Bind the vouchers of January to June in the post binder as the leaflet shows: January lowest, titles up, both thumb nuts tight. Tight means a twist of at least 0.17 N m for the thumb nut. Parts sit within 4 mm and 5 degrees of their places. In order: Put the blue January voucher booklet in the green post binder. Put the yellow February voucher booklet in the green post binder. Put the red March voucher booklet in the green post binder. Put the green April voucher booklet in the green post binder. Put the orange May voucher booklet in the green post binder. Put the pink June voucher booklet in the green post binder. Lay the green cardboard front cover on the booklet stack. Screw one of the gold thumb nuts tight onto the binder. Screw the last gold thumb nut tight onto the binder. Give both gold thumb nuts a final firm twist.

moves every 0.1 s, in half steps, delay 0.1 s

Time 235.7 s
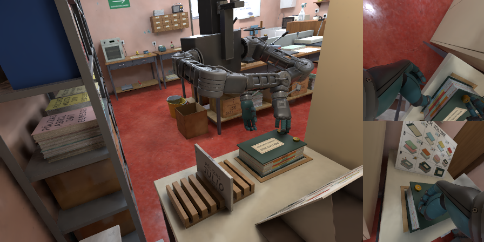C526 R597618439501600499471500404000t523548619i524557624m506561624r490542557e520550431 L578624470497525403498403475041t515481624i521426625m504425625r487425621e660580531

Rt496513494m499485494r500501499
R484504510t496512494i498487495m499486494r500501500
R484498510t495503499i499494498m500492497r500500502
R486490510t493486503i500506500m500504499r500499505e498478498
R488478506500492502500t492474505i500514501m500512500r500500507e496462496
R492470498500478502500t490471505i501515501m500513500r500499506e482458494
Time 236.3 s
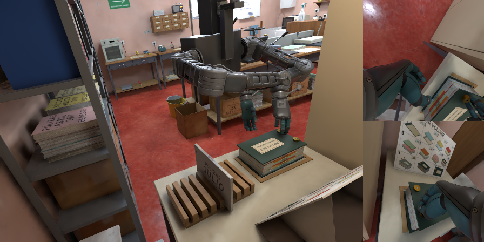C526 R596616439501600500472500404001t524545620i523559624m506562625r490542559e520546431 L578624470497525403499403475041t515481624i521426625m504425625r487425621e660580531

R502478478500454502500t488474503i500511501r500499505e464462490
R514488462500430502500t496490501m500503501r500498503e440484484
R520492454502414500500t500499500i500501500r500499502e426494484
R520496452502408500500t502504500m500499500e418492486
R518500452500408500500e420492490
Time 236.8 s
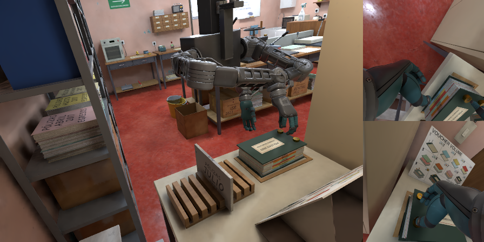C526 R598612431499600500526501404040t514518624i524573626m506573626r490540566e505541428 L577624470497525403499403475041t515481624i521426625m504425625r487425621e660580531

R518500452500412498500e430498494
R514506462500432498500e454498498
R510514474500454498500
R506520488500476498500
R502522496
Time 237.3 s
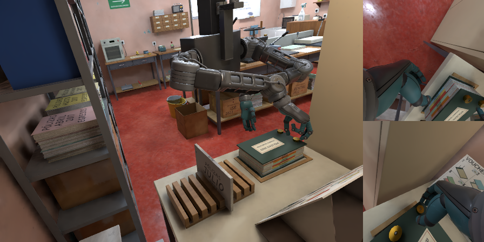C526 R602614422499600500577500436037t515521624i524573626m506573625r490540566e495541427 L577624470497525403499403475041t515481624i521426625m504425625r487425621e660580531

R500522500
R500516500
hold
hold
R498506500t500505500i500493500m500494500
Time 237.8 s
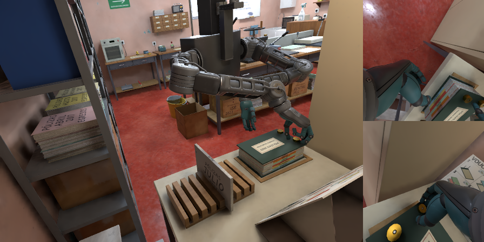C526 R602618422500600500578500437037t515520624i524572626m506572625r490540566e496543427 L577624470497525403499403475041t515481624i521426625m504425625r487425621e660580531

R498506500500502500500t500512500i500487500m500488500
R498506500500506500500i500487500m500488500
R498508502500508500500t500513500i499493500m500495500
R498508502500512502500t500506499i499498499m500500499
R496508504500522502500t501506498i499494498m500496498
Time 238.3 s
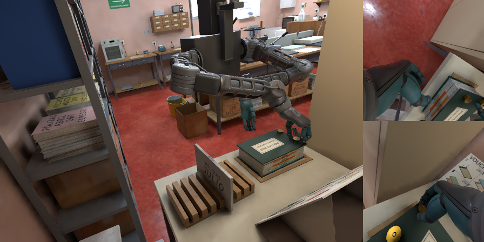C526 R602617422500600500573500432019t514530625i524564626m506564626r490540566e496543427 L577624470497525403499403475041t515481624i521426625m504425625r487425621e660580531

R498508502500548500500t503517494i498487496m499488496r500500498
R498508502500572500500t505528488i497481493m499483493r500500497e556510504
R498508502500582502500t506531486i496480492m499484492e568510506
R498506502500584502500t508531486i496481493m500484492r500500497e574510510
R498506502500586502500t511531487i495483494m500483492r500500497
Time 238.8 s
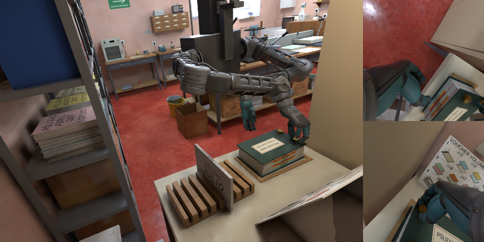C526 R602618422500600500526500403013t509532623i526558625m506561625r490540563e509545428 L577624470497525403499403475041t515481624i521426625m504425625r487425621e660580531

R496506502500580502500i495484494
R496506504500552502500t515530487i495485494r500500497
Rt516528489i497486495m497484493
Rt518525491i497488495m496486494r500501497
Rt518523492i497489496m496487495
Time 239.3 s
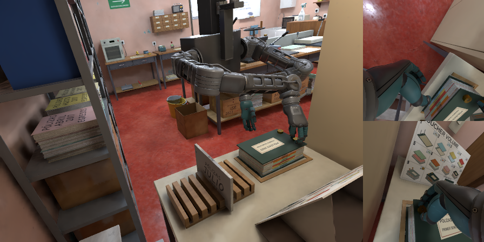C526 R602618421500600499489499401013t507532623i525558625m508561625r490540558e518548431 L577624470497525403499403475041t515481624i521426625m504425625r487425621e660580531

Rt513517495i497492497m498490496
Rt504506499i499497499m501497499r500499501
Rt499499500i500501500m502502500
Rt499497500i500502500m502503500
Rt500495500i500505500m501505500
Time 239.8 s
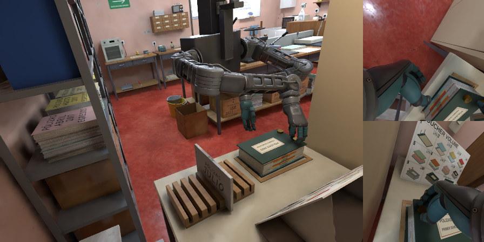C526 R602618422500600499488499401016t506530623i525560625m507563625r490540558e518548431 L577624470497525403499403475041t515481624i521426625m504425625r487425621e660580531

Rt505488501i501515500m501513500r500500504
Rt506490501i501517500m500514500r500500505
Rt508491501i500516500m499513500r500500505
Rt508493501i497510500m498508500r500500504
Rt508494501i497501500m498504500
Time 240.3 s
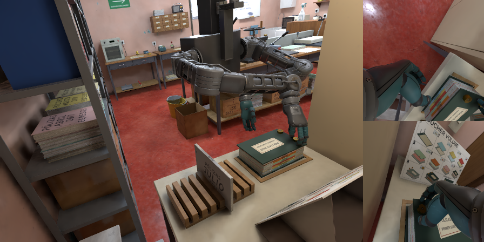C526 R602618422499600500488500401042t511522624i525579625m507579625r490540564e518548431 L577624470497525403499403475041t515481624i521426625m504425625r487425621e660580531

R502504504t506497501i498496500m499499500r500500502
R500496502t503499500i500496500m500497500
R500486504500498500500t501500500i501496500m501496500
R494474514500486500500t499501500i501497500m500496500e484478494
R486470528500468500500t499500500i500500501m500500501e464472490
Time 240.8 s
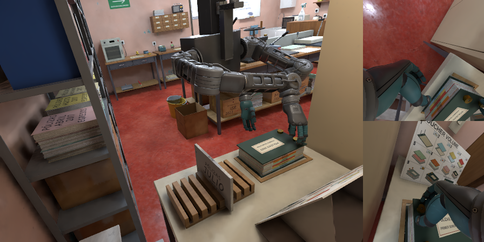C526 R601614424500600500495500400039t515520624i524574625m506575625r490540566e517546430 L577624470497525403499403475041t515481624i521426625m504425625r487425621e660580531

R476480550500440500500t500512498i499495499m500495499r500501499e438474486
R468492570500418500500t500500501i500499500m500498500r500501500e422480486
R466502572500418500500t500508499i500494499m500495499r500500499e424486490
R474508558500434500500t500494501i500501501m500500501r500500501
R486520532502460500500t500496500
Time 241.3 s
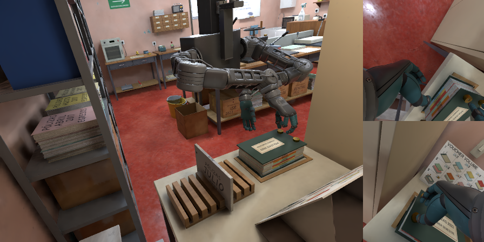C526 R595613438500600499551500414030t515526624i524570625m506572625r490540565e500541427 L577624470497525403499403475041t515481624i521426625m504425625r487425621e660579532

R494526512502484500500r500500501
R500524502
R500518500
R500510500
Ri500501500
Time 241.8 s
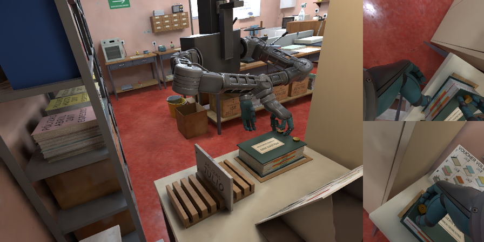C526 R594618440500600500557500418037t515521624i523572626m506572625r490540566e498544427 L577624470497525403499403475041t515481624i521426625m504425625r487425621e660579532

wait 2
Rt500511500i500488500m500488500
R498506502500504500500
R496508504500506500500t500511500i500487499m500487499
R496508506502508502500t500503500
R498508504502512502500t501510497i499493497m500495497r500500499
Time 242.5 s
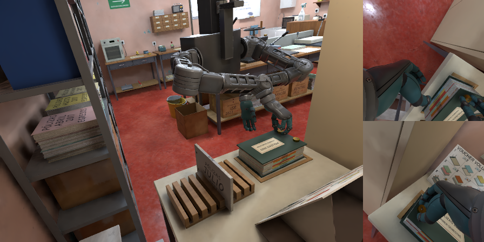C526 R594617440501600499555499417018t515529624i524563626m506562626r490540566e499544427 L577624470497525403499403475041t515481624i521426625m504425625r487425621e660579532

R498508504500518502500t503521492i498487495m499490494r500500497
R498508504500534500500t505532486i497483493m499486492
R498506504500550500500t505530487r500500497e550508506
R500506502500566502500t506530487i496482493m499485493r500500497
R500506502500578502500t509529488m499483493
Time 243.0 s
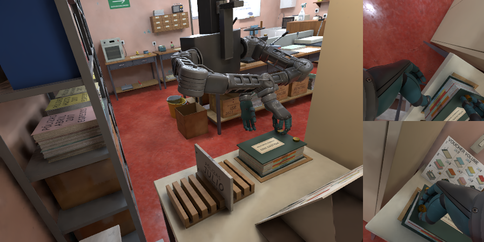C526 R594618440501600500529499404014t510532623i525561625m506562625r490541563e508546428 L577624470497525403499403475041t515481624i521426625m504425625r487425621e660580531

R498506502502584502500t512529488i497484495r500500497e572528518
R498506502500580500500e564516518
R498506504500552502500t514530487m500483492r500501497
hold
Rt516528488m500485493r500501497
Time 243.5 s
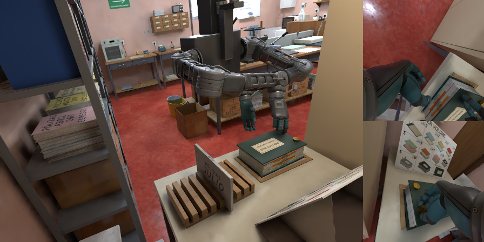C526 R594618440500600499471499404012t508533623i526558625m506560625r490541558e520550431 L577624470497525403499403475041t515481624i521426625m504425625r487425621e660580531

Rt516527489i495487494m500486493
R500506502t513520493i496490496m500489495
R500504500t505507499i498497499m500496499r500500501
R500502498502500500500t500499500i501500500m500501500
R500502500502498500500t500497500i501503500m500503500
R500502500500488500500t500496500i501505500m500505500
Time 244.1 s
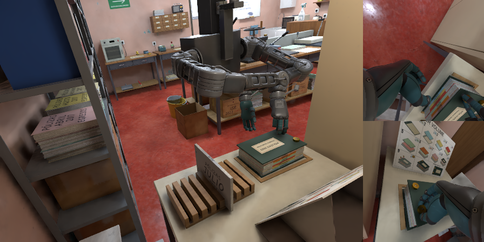C526 R594618440500600500472500404015t507530623i526559625m506561625r490542557e520550431 L577624470497525403499403475041t515481624i521426625m504425625r487425621e660580531

R500502500500454500500t504491500i500513500m500510500r500499504e470476490
R500502500500418500500t507491501i500513500m500511500r500499506
R496502500502402500500t509491501i497512500m501510500
R496502500502404500500t508494501r500499505e416474486
R498502502500438500500t503498501i498499501m500499501
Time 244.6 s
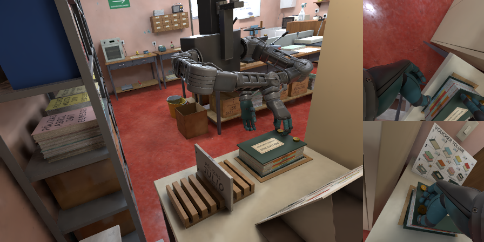C526 R594618440500600500529500404037t516522624i525574625m506574625r490541563e505544428 L577624470497525403499403475041t515481624i521426625m504425625r487425621e660580531

Rt499510499i499496500m500496499r500500501
R500502502500496500500t499523495i499489498m499490497r500501498
Rt501534489i499485496m499486495r500500497
Ri499487497m500488497r500500497
Rt498491502i501505502m501505503r500500503
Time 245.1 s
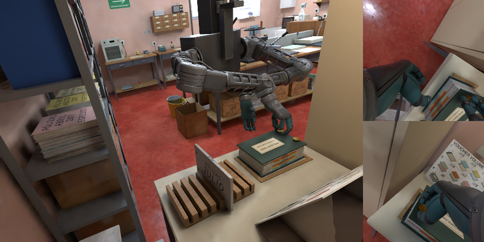C526 R594618441499600500547500412016t517534622i523566623m505564622r490540563e502543427 L577624470497525403499403475041t515481624i521426625m504425625r487425621e660579532

R500502496t499502500i500499501m501501502r500500502
R498504500500504500500t500516495i499494499m500495499r500501500
R498506502500506500500t502528489i498488497m499487495r500500497
R498506502500508500500i498488496m499489495
R498506500500514500500t503527488i498485495m499487495r500500497
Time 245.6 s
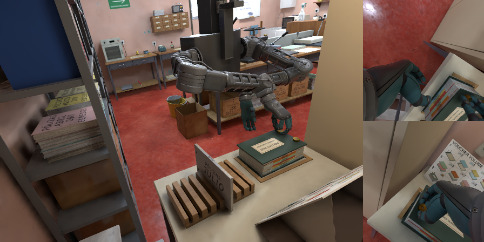C526 R594618441500600499545499411016t516534623i523566624m506564624r490541563e503543427 L577624470497525403499403475041t515481624i521426625m504425625r487425621e660579532

R498506498502518502500t503527489r500500497
R498506498502522502500i498485496
R498506498500528502500r500501497
R498506498500548500500
R498506498500570500500t507528488r500501497e560520512
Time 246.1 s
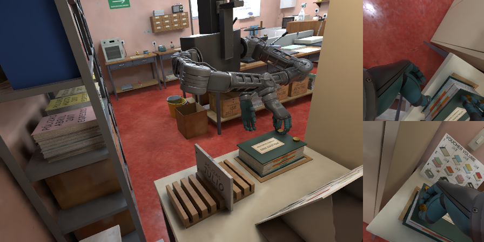C526 R594618441500600500527500404015t512534623i524564624m505563624r490541559e509546428 L577624470497525403499403475041t515481624i521426625m504425625r487425621e660579532

R498506498500582502500
R498506500500580502500t511528488r500501498e564520518
R498506500500552502500
R498506500500522502500t514527488
Rt516527488
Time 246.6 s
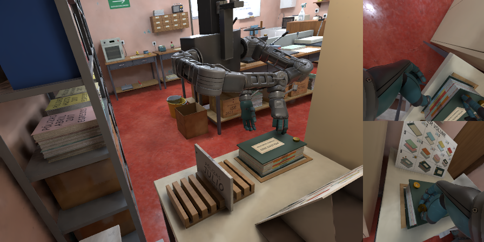C526 R594618441500600500472500404012t507536622i524563624m505562624r490543556e520549431 L577624470497525403499403475041t515481624i521426625m504425625r487425621e660580531

hold
Rt513521492i498491497m501492497
Rt504507498i499497499m500497499
Rt500499500i500501500m500501500
Rt499497500i500503500m499503500
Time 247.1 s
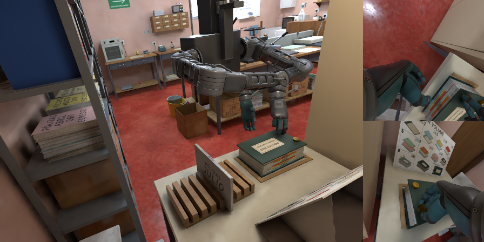C526 R594618441500600499471499404014t507534622i525563624m505563624r490543556e520549431 L577624470497525403499403475041t515481624i521426625m504425625r487425621e660580531

Rt500495500i500505500m500505500
Rt504487501i500512501m500511501r500498505
Rt508484502i500514501m501509501r500497506
Rt510484503i499514502r500497507
R500504502t509487502i499511501m502504501r500500506e502492500
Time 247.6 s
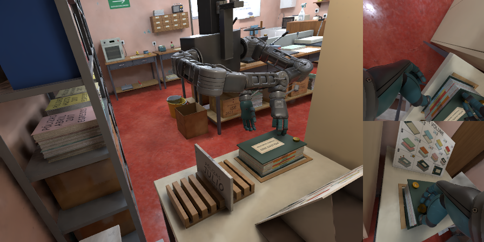C526 R594618440500600500471500404037t512523623i524576625m505573625r490540561e520549431 L577624470497525403499403475041t515481624i521426625m504425625r487425621e660580531

R500498502t508490502i498507501e502486500
R500490500500498500500t502501500i500501500m501500500r500501503e504478500
R502476492500488500500t499516498i500493500m500495499r499500500e494460498
R508470480500472500500t499529494i500485498m499489497r500500497e478454494
R516476462500446500500t498501500i500497500m500499500r500500501
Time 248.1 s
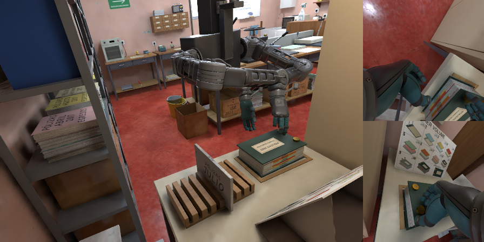C526 R595614439500600500481500402028t517529623i523574625m506570624r490540565e519541431 L577624470497525403499403475041t515481624i521426625m504425625r487425621e660580531

R520490446500422500500i500499500m500503501
R524494438500408500500t498486503
R524498438500408500500
R520504448500424500500
R516512462500444498500
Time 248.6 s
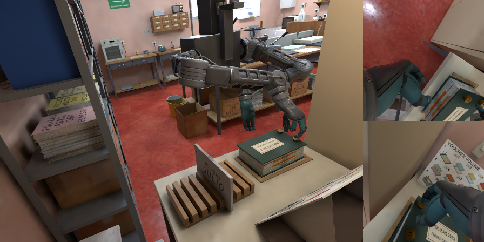C526 R601613424499600500551500414037t515521624i523573625m506573625r490540566e502539428 L577624470497525403499403475041t515481624i521426625m504425625r487425621e660580531

R510522480500468498500
R504526492
R500522498
R500516500
hold
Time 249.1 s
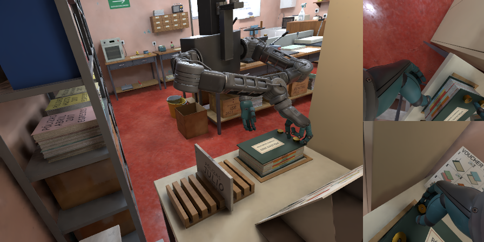C526 R602617422500600500563500422037t515521624i523573625m506573625r490540566e500542427 L577624470497525403499403475041t515481624i521426625m504425625r487425621e660580531

hold
hold
R498506502t500507500i500495500m500495500
R498508502500502500500t500513500i500489500m500489500
R496508500500506500500i500489500m500489500
R498508500500508500500t501509499i500495500m500495500
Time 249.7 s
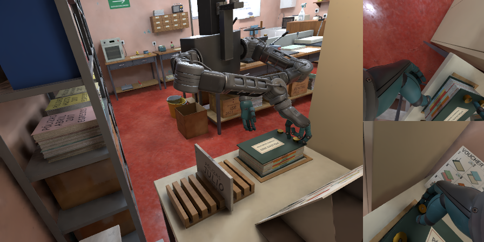C526 R602617422500600500562500421026t514524625i524565625m507565626r490540566e500542427 L577624470497525403499403475041t515481624i521426625m504425625r487425621e660580531

R498510500500512500500t501511497i500498499m500498498r500500499e510500500
R498510502498518500500t503520493i499494497m499493496r500500497e516498502 Le498500502
R498508502498524500500t504530488i498488495m499488494
R498506500500530500500t504529488i498487495m499487494r500500497
R500506500500550500500i498485495m500486494r500500497
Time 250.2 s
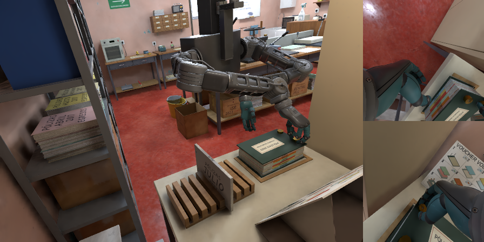C526 R602618422500600501544500410015t512533623i524563624m506563624r490541563e504542428 L577624470497525403499403475041t515481624i521426625m504425625r487425621e660580532

R500506500500572502500t506527488e562510510
R500506498500582502500r500500497
R498504500498578502500t511527489m499486494r500500497
R496504500498552502500
Rt515528488i496489496m499485493r500501497
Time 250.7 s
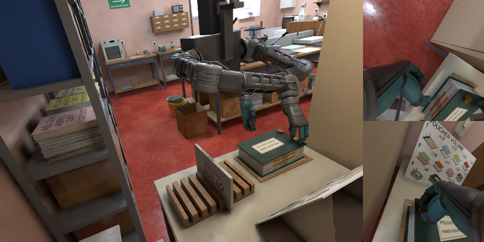C526 R603618422500600500490500400013t507534622i525560624m506563624r490541559e518546431 L577624470497525403499403475041t515481624i521426625m504425625r487425621e660580532

R494504500500506500500
hold
Rt516528488m498485494r500501499
hold
R500506500500510502500
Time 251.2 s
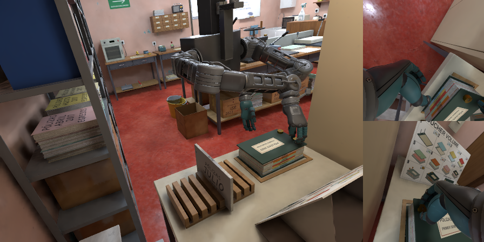C526 R602618422500600500488500401013t509533623i524562624m506561624r490542556e518546431 L577624470497525403499403475041t515481624i521426625m504425625r487425621e660580531

R500506500500518500500t516529487i497486495m500488495r500501499
R500506502500524500500
R500506502500522500500e518502506
R502506502500516500500
hold
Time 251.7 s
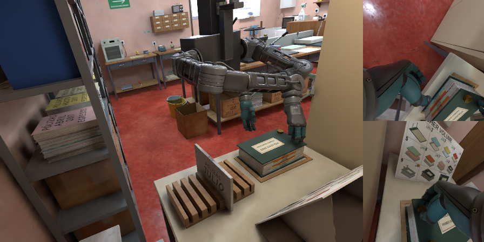C526 R602618422500600499473499404013t509533623i523562624m507562624r490543556e522547432 L577624470497525403499403475041t515481624i521426625m504425625r487425621e660581531

Rt517529487
hold
Rt513522491i498489496m499490495
Rt505508498i499496499m499497499
Rt500499500i500501500m500501500
Rt500497500i500503500m500503500
R500506502t501495500i500505500m501505500
Rt505488502i500512501m500510501r500498504
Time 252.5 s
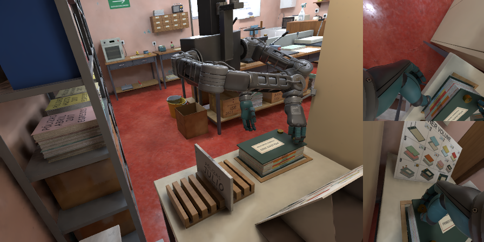C526 R602618422500600499472499404017t507532622i523563624m507564624r490543556e522547432 L577624470497525403499403475041t515481624i521426625m504425625r487425621e660581531

Rt508486502i500514501m500511501r500499505
Rt509485502i501515501m499511501r500499505
R500506502502500502500t509487502i501510501m499508501r500499506
Rr500499505
Rt501499501i500498501m500499501r500499505
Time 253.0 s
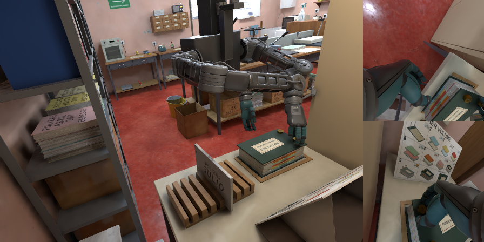C526 R602618422500600500472500404045t517517624i524579625m506577625r490541563e522547432 L577624470497525403499403475041t515481624i521426625m504425625r487425621e660581531

R498506502500500500500t498504500i500496500m500496500
Ri500495500
Rt498503500i500498500m500499500
R498508502t499513498i500495499m500496499r500500498
Rt501524494i499489498m500490497r500500497
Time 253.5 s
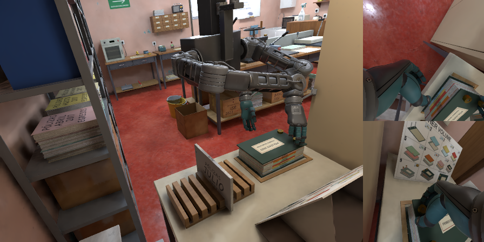C526 R602618422500600500472500404043t516518625i523577626m506574625r490540566e522547432 L577624470497525403499403475041t515481624i521426625m504425625r487425621e660581531

R498506502t502532490i499484496m500486495
R498498502t502523493i499488498m500490497r500500497
R496488502500498502500t498488503i501505502m500508503r500500502
R494474504500490500500t498483503i501509502m500509503
R490466512500474500500t497482503i501509502m500510503
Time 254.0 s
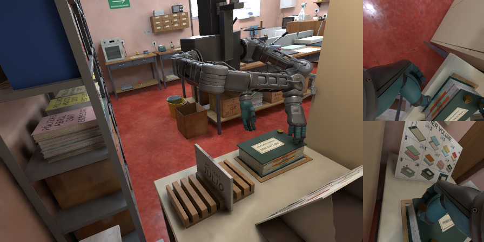C526 R602616423500600500475500403030t516526624i524571625m506571625r490540565e521546432 L577624470497525403499403475041t515481624i521426625m504425625r487425621e660581531

R484476532500446500500t499492501i500503500m500503501
R478490550500422500500t500501500i500499500m500499500e428472482
R472498560500408500500e416472484
R472500560500406502500
R476506550502420502500
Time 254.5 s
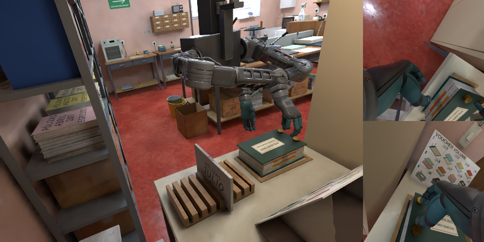C526 R597612433500600499534499406038t515520625i524573626m506573626r490540566e503540428 L577624470497525403499403475041t515481624i521426625m504425625r487425621e660580532

R482510538502440500500
R492518520502466498500
R498524508
R500524502
R500518500e506500500
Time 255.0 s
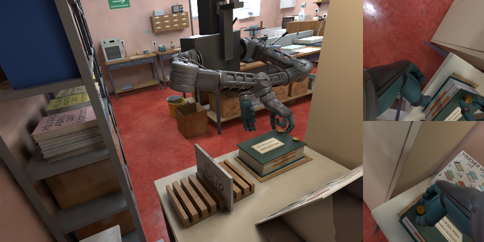C526 R594616440500600500566500425038t515520625i524573626m506573626r490540566e496542427 L577624470497525403499403475041t515481624i521426625m504425625r487425621e660580532

Re504494500
hold
R500504500t500501500
hold
Rt500507500i500493500m500494500
R498506500t500513500i500487500m500488500
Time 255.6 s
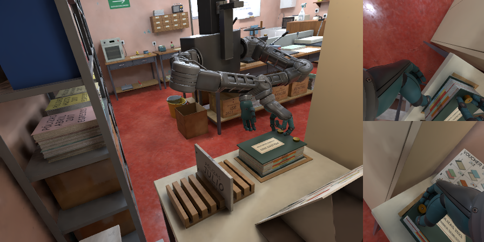C526 R594618440500600500566500425038t515520625i524573626m506573625r490540566e496541427 L577624470497525403499403475041t515481624i521426625m504425625r487425621e660580532

R498508502500504500500i500487500m500488500
R498508500498506500500t500514499i500493499m500494499
R498508500498508500500t500509499i499499499m500500499
R496508502500512500500t501508499
R498508502500522500500t501509498i499494499m500495499
